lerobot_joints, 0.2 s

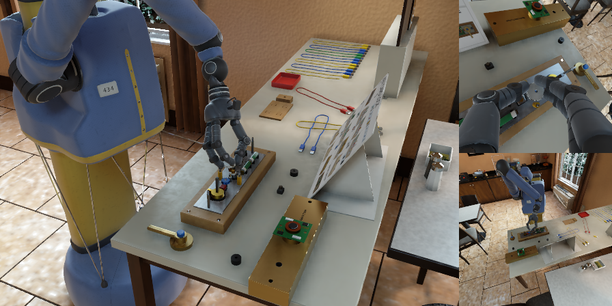R joints 140 -2 -124 126 -69 5 -51, 646 2 117, 51 -33 -79, -29 -94 21, 17, tips 0 -23 176, 15 6 176, -15 26 179. Torso joints 486. Base. Camera 1393 -814 816, -58 63 -52, 74 67 -1
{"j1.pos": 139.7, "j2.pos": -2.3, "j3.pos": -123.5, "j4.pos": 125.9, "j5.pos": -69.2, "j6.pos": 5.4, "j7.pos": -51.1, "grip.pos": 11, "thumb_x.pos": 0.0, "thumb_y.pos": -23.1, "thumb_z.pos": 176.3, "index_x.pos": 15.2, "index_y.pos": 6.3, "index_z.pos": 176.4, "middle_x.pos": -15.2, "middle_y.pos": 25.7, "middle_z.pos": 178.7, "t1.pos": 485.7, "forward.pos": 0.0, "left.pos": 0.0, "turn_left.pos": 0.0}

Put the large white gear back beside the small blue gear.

{"j1.pos": 138.2, "j2.pos": -3.0, "j3.pos": -124.3, "j4.pos": 126.0, "j5.pos": -68.8, "j6.pos": 4.0, "j7.pos": -50.0, "grip.pos": 1, "thumb_x.pos": 0.0, "thumb_y.pos": -19.3, "thumb_z.pos": 175.1, "index_x.pos": 15.2, "index_y.pos": 6.2, "index_z.pos": 176.4, "middle_x.pos": -15.2, "middle_y.pos": 18.3, "middle_z.pos": 176.9, "t1.pos": 485.5, "forward.pos": 0.0, "left.pos": 0.0, "turn_left.pos": 0.0}
